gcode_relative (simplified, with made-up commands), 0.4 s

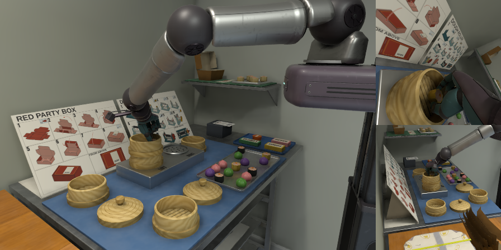R 625 -109 146, -22 -24 -95, 50 -86 10, 19, tips 15 23 124, 15 70 125, 6 43 68, -10 41 61, -21 40 55. Base. Camera 145 738 471, 35 -90 -26, -93 -36 1

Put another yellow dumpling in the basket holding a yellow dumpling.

G91 G1 X-3.6 Y-3.1 Z33.5 A0.2 B-0.1 C0.2 S26.9
M100 (thumb) -0.2 -4.3 0.1
M100 (index) 0.0 5.4 0.1
M100 (middle) 0.0 -0.1 3.0
M100 (ring) 0.1 -0.2 1.1
M100 (little) -0.4 0.0 1.5
